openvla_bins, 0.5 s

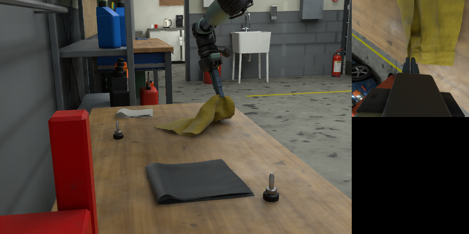R 151 -75 1343, 24 96 -16, -38 25 89, 2. Camera 1104, -3 -97 -24

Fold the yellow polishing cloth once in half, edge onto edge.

128 94 120 148 107 123 14
